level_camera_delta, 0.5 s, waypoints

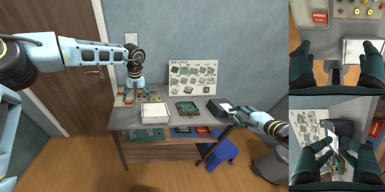R 450 359 328, -4 44 90, 2 90 -44, 16, tips 19 -16 131, 19 16 131, -19 16 132, -19 -16 131. L -41 312 403, 0 99 14, 100 0 5, 112, tips 18 65 132, 19 -66 131, -19 -66 131, -19 66 131. Base. Camera 429, 0 61 80, 100 0 0

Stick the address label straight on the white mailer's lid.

R499501506500501500500t500500500i500500500m500499499r500500500 L500500500t500500500i500500500m500501500r500500500
